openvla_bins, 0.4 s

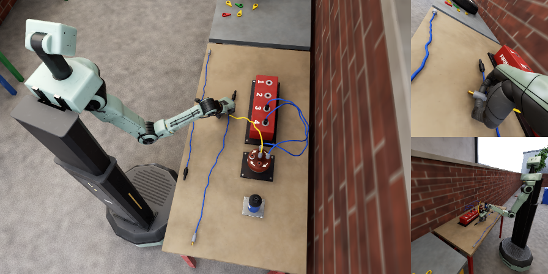R 103 -131 1755, 6 46 89, 71 -64 28, 4, tips 22 39 128, 24 71 130, 8 52 89, -14 48 79. Base. Camera 2345, -6 -48 -88

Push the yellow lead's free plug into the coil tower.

128 125 113 128 128 128 0 130 140 119 131 117 119 128 128 124 128 128 125 128 128 128
